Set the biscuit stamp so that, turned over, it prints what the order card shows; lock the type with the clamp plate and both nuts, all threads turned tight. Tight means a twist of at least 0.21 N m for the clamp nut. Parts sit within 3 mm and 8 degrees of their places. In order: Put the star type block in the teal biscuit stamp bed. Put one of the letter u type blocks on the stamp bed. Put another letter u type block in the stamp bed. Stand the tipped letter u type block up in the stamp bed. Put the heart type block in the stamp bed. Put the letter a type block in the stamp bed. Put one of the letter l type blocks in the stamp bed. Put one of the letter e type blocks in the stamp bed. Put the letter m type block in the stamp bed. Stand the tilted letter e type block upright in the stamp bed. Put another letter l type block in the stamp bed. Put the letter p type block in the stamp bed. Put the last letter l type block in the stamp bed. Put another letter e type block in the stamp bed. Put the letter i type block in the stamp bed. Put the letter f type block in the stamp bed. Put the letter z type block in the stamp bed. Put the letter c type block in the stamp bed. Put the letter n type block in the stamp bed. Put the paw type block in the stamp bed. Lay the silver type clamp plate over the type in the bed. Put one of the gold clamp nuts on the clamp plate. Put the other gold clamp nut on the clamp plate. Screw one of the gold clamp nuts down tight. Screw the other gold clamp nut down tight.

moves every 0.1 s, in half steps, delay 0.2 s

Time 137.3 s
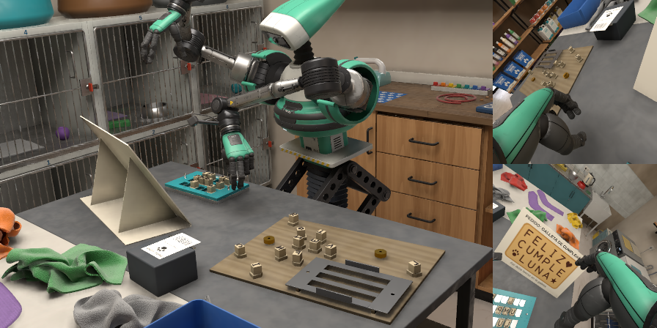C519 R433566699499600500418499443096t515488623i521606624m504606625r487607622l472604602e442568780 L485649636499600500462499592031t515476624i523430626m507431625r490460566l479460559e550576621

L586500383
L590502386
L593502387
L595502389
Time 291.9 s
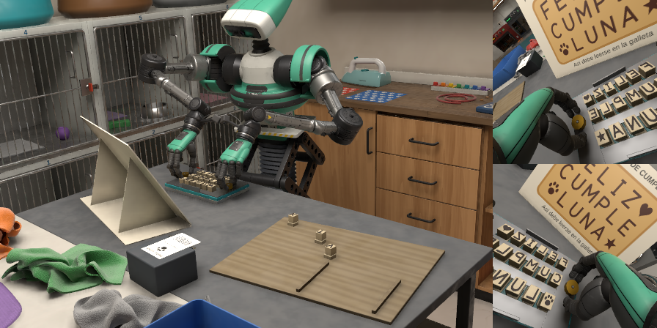C519 R436661707503600494446496416035t515522624i524571625m506571625r490540562l479539557e401589798 L476662675492600500539503592035t516477624i524428626m507428625r490460563l478461556e567637725

R498498500500416498500t500506499i499498500m500497499l500501500 L498498500500414498500t500494499i500503499m500504499r500500499
R498496499500444498500t500501500i500501500m500501500 L499498502500444498500t500499500i500503500m500503500r500501500
Rm500501500 L499500502501474498500t501497499i500503499
Rt501505499i500495499m500496499r500500499 L500500500501494498500t501489497i499508498m499507498r500500499l501500499
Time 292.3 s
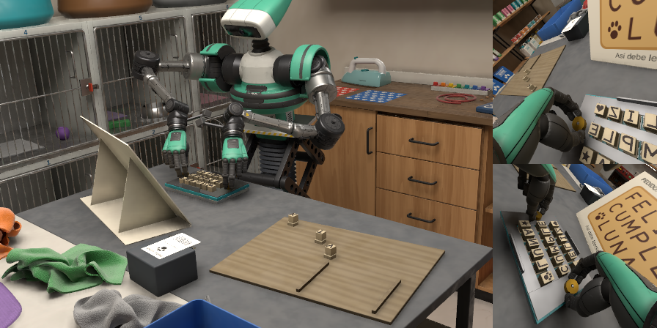C519 R436661707506600497501497400024t515528624i523568625m506567625r490541566l478539559e396587805 L475662675493600494483504598023t515472624i524434625m507434625r490460565l478461559e553639726

R502500501500508498500t501513496i499491498m500492497r500500497l500500498 L502500501501508498500t502484496i499509498m499509497r500500497l501499497
R502502501500538500500t502516495i499491498m500491497l501500497e499518496 L502500501500540500500
R502500501500570500500r500500497 L502500501500572500500r500500497
R504498501500594502500t502516496i499491498m499492498r500500497l501501498 L504500501500594500500t500484495i498509497m500508496r500500497l500500498
